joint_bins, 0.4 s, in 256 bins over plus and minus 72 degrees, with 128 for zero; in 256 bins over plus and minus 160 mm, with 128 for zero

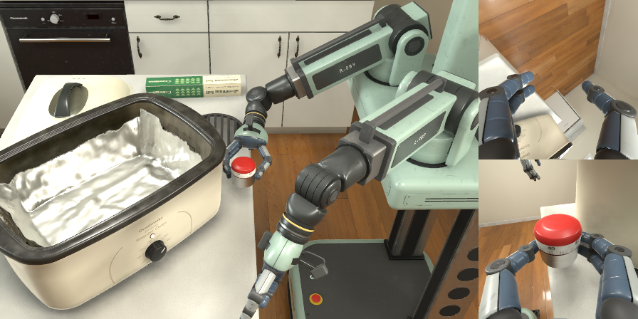R joints -12 66 6 84 -63 -19, 480 139 66, 19 94 -27, 98 -20 1, 55, tips 0 -36 145, 12 36 146, -12 36 146. L joints 44 96 27 0 -58 -159, 475 586 156, 44 42 -79, 28 77 57, 74, tips 0 46 145, 12 -45 147, -12 -45 147. Torso joints 704. Camera 511 1071 921, -2 -75 -66, -100 2 1

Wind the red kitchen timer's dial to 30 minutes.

150 129 129 125 119 127 81 128 128 128 128 128 128 128 128 128 128 128 129 128 128 128 149 128 128 128 128 128 128 128 128 128 128
